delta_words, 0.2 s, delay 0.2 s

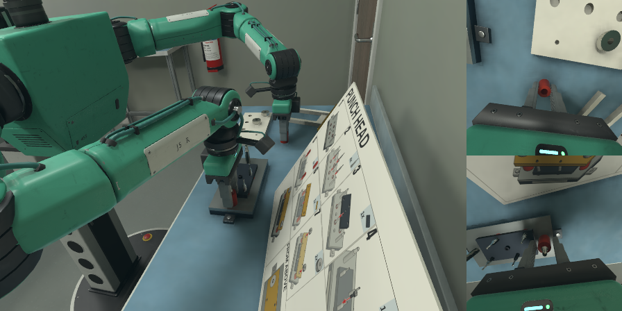R -59 409 481, -1 100 0, -26 0 -96, 35. L 99 429 758, -1 100 1, 27 -1 96, 24. Base. Camera 454, -7 54 84, 99 13 0

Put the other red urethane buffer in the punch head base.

R left 5 up 57 near 11 L left 19 up 46 near 21 tipaway 0 close 13 B500500500
